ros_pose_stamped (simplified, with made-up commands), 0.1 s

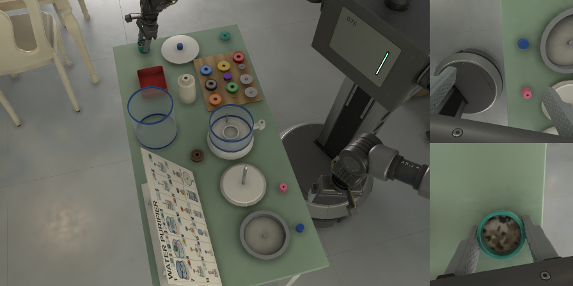R 475 -786 751, 33 -6 -94, -17 -99 0, 51. L 440 250 941, 0 0 -100, 75 -66 0, 110. Camera 987 386 2077, -30 -39 -87, -79 61 0
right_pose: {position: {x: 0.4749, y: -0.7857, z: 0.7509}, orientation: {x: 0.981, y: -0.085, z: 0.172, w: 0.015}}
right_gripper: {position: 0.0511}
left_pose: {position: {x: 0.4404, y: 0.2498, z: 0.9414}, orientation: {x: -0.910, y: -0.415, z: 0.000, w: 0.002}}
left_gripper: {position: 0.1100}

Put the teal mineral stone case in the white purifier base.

right_pose: {position: {x: 0.4750, y: -0.7773, z: 0.7750}, orientation: {x: 0.982, y: -0.073, z: 0.172, w: 0.013}}
right_gripper: {position: 0.0387}
left_pose: {position: {x: 0.4402, y: 0.2499, z: 0.9414}, orientation: {x: -0.910, y: -0.415, z: 0.000, w: 0.001}}
